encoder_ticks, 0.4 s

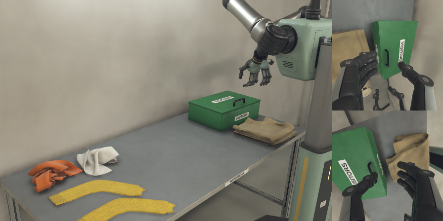R joints 109 30 -116 119 -68 7 -6, 443 -130 297, -1 0 -100, -100 -4 1, 45, tips 0 -32 145, 23 31 146, 0 31 146, -23 30 147. L joints 120 1 -116 137 -72 -18 45, 412 40 333, 49 2 -87, 87 5 49, 48, tips 0 34 145, 23 -32 146, 0 -32 147, -23 -32 147. Torso joints 906. Base. Camera -944 1444 814, 80 -50 -34, -53 -85 2
3284,2393,731,3403,1271,2124,1984,45,0,-32,145,23,31,146,0,31,146,-23,30,147,3412,2064,724,3603,1230,1844,2561,48,0,34,145,23,-32,146,0,-32,147,-23,-32,147,906,0,0,2048

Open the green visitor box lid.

3230,2308,718,3285,1304,2107,1924,45,0,-32,145,23,31,146,0,31,146,-23,30,147,3460,2073,660,3620,1262,1805,2584,50,0,35,145,23,-33,146,0,-33,147,-23,-34,147,905,0,0,2048
